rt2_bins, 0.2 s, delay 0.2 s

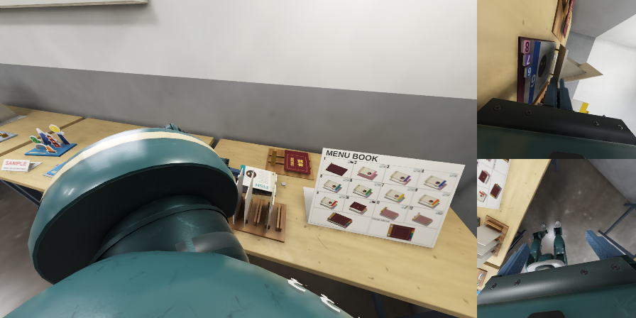R 375 -182 457, 0 0 -100, 0 -100 0, 110. L 366 524 54, 76 -63 -17, 14 -10 99, 2. Base. Head 59 40. Camera 73 73 602, 40 65 -64, 86 -52 0

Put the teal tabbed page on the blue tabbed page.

0 128 128 128 128 128 128 0 127 128 128 133 136 128 219 128 128 128 128 128
